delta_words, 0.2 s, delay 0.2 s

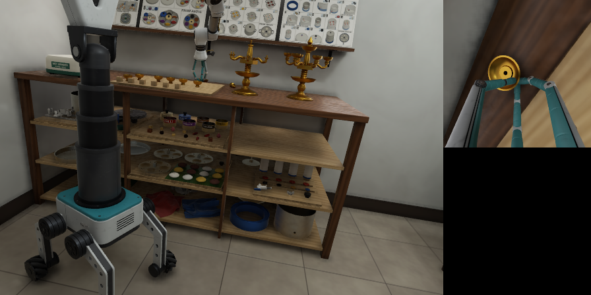R -117 199 1866, 5 94 34, -16 34 -93, 1, tips 0 -9 200, 5 3 200, -5 3 199. Base. Camera 1016, 3 33 94, 100 -10 0

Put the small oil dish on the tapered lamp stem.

R left 1 up 5 near 2 tipaway 0 open 50t500531485i465480478m538478477 B500500500
